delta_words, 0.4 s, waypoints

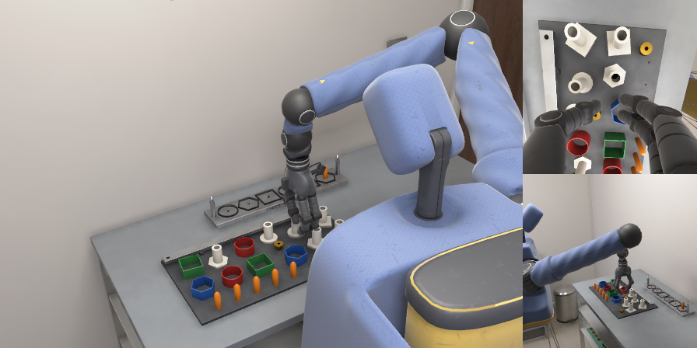R 57 920 1318, 2 100 0, 48 -1 -88, 27, tips 0 -25 177, 15 24 178, -15 24 178. Base. Camera 1822, -3 50 87, 100 6 0

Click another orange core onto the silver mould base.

R left 31 down 10 near 122 tipleft 1 open 1t500500500i500500500m500500500 B500500500
